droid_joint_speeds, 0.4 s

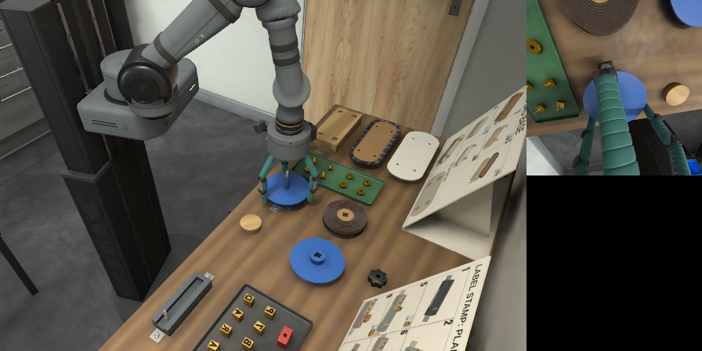R joints 44 -59 41 128 -4 12 -5, 456 -33 24, 0 0 -100, 30 -96 0, 117. Torso joints 810. Base. Camera 598 -765 746, -20 72 -67, 96 26 -1

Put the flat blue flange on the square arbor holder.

[0.00, 0.00, 0.00, 0.00, 0.00, 0.00, 0.00, 0.00, 0.000, 0.000, 0.000, 0.000]
